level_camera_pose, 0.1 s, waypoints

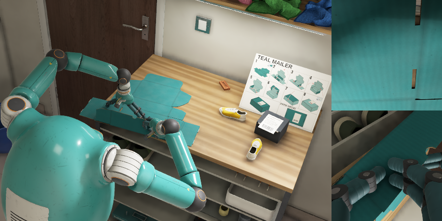R 1 1321 1448, -36 65 67, -60 -71 36, 3, tips 0 -10 145, 12 10 147, -12 10 146. L -115 1383 1606, 5 100 5, -89 2 46, 126, tips 0 102 125, 12 -101 129, -12 -102 129. Base. Camera 2261, 4 64 77, 100 -6 0
R500830612464565567440429536003t500500500i500500500m500500500 L471846651505600505411502546126t500500500i500500500m500500500 B500500500

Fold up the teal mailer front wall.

R502831615464569563431435532006i500500499m500506502 L471847651504600505411501547126t500497502i500502501m500499500
